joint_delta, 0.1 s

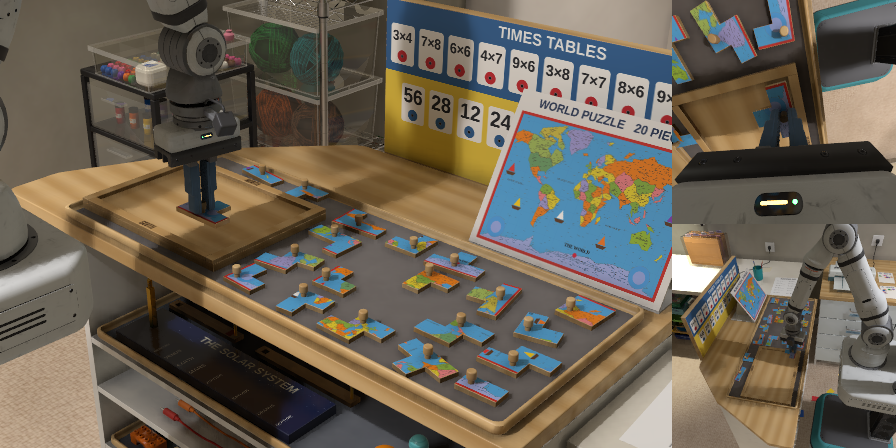R joints 1 23 139 1 18 -85, 400 -6 85, -1 1 -100, -99 12 1, 10. Torso joints 506. Base. Camera -355 -1034 667, 63 64 -44, 71 -71 0

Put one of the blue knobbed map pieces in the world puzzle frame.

R498505500500495504496 B500500500
